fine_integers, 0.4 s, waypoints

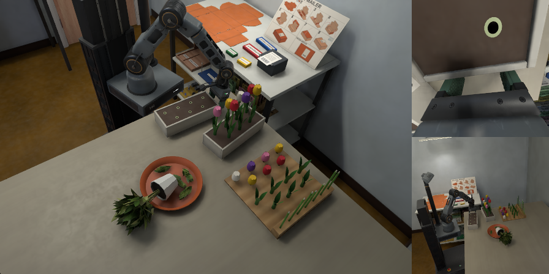R 425 171 27, -7 -19 -98, -96 29 1, 72. Base. Camera 1052 -730 1058, -38 51 -77, 76 65 5
42492,17091,2685,17698,-23804,1747,7200,0,0,0

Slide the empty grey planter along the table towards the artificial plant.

42397,16808,2691,17706,-23797,1751,7200,0,0,0
